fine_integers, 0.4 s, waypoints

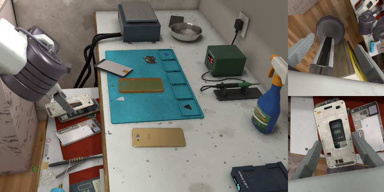R 436 -216 53, 39 -19 -90, -42 -91 1, 75. L 307 -31 448, 0 0 -100, 0 -100 0, 104. Camera -53 -856 676, 66 45 -60, 59 -81 5
43614,-21625,5281,28957,-6278,6556,7466,30743,-3123,44752,-31395,-10,47,10400

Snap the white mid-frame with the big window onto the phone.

46400,-21809,3092,28938,-6245,6646,7000,30721,-3167,44748,-31405,-11,34,10400
